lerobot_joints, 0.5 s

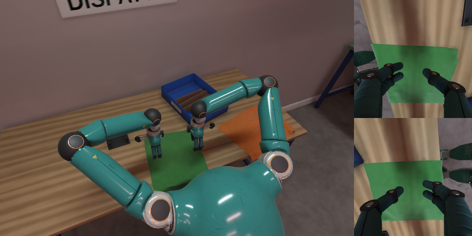R joints 138 55 -91 122 113 -77 -82, 370 -46 123, 3 -1 -100, -99 11 -3, 39, tips 0 -28 145, 12 28 146, -12 28 146. L joints 144 73 -103 126 -66 74 69, 392 148 126, 4 0 -100, 99 -10 4, 40, tips 0 29 146, 12 -28 147, -12 -27 146. Torso joints 409. Base. Camera -203 272 977, 64 -25 -72, -35 -94 1
{"right_j1.pos": 137.9, "right_j2.pos": 54.6, "right_j3.pos": -90.6, "right_j4.pos": 121.5, "right_j5.pos": 113.0, "right_j6.pos": -76.7, "right_j7.pos": -82.1, "right_grip.pos": 31, "right_thumb_x.pos": 0.0, "right_thumb_y.pos": -28.4, "right_thumb_z.pos": 145.3, "right_index_x.pos": 11.5, "right_index_y.pos": 27.8, "right_index_z.pos": 146.3, "right_middle_x.pos": -11.5, "right_middle_y.pos": 28.0, "right_middle_z.pos": 146.2, "left_j1.pos": 143.7, "left_j2.pos": 72.8, "left_j3.pos": -103.3, "left_j4.pos": 126.3, "left_j5.pos": -66.2, "left_j6.pos": 74.1, "left_j7.pos": 69.5, "left_grip.pos": 31, "left_thumb_x.pos": 0.0, "left_thumb_y.pos": 28.8, "left_thumb_z.pos": 145.7, "left_index_x.pos": 11.5, "left_index_y.pos": -28.1, "left_index_z.pos": 146.8, "left_middle_x.pos": -11.5, "left_middle_y.pos": -27.5, "left_middle_z.pos": 146.5, "t1.pos": 409.4, "forward.pos": 0.0, "left.pos": 0.0, "turn_left.pos": 0.0}

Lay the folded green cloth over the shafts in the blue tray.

{"right_j1.pos": 136.0, "right_j2.pos": 53.1, "right_j3.pos": -93.3, "right_j4.pos": 123.9, "right_j5.pos": 109.6, "right_j6.pos": -73.1, "right_j7.pos": -78.7, "right_grip.pos": 32, "right_thumb_x.pos": 0.0, "right_thumb_y.pos": -28.7, "right_thumb_z.pos": 145.3, "right_index_x.pos": 11.5, "right_index_y.pos": 28.1, "right_index_z.pos": 146.3, "right_middle_x.pos": -11.5, "right_middle_y.pos": 27.5, "right_middle_z.pos": 146.2, "left_j1.pos": 140.1, "left_j2.pos": 71.2, "left_j3.pos": -104.8, "left_j4.pos": 128.0, "left_j5.pos": -69.9, "left_j6.pos": 70.8, "left_j7.pos": 71.3, "left_grip.pos": 31, "left_thumb_x.pos": 0.0, "left_thumb_y.pos": 29.1, "left_thumb_z.pos": 145.7, "left_index_x.pos": 11.5, "left_index_y.pos": -27.5, "left_index_z.pos": 147.0, "left_middle_x.pos": -11.5, "left_middle_y.pos": -28.0, "left_middle_z.pos": 146.9, "t1.pos": 408.9, "forward.pos": 0.0, "left.pos": -0.2, "turn_left.pos": 0.0}
